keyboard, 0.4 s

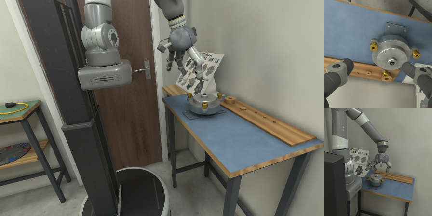R 107 138 641, 27 95 14, -45 0 89, 79, tips 0 -52 176, 30 124 157, 0 50 178, -30 125 157. Camera 372, -3 41 91, 100 7 0

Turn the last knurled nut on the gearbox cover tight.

esc
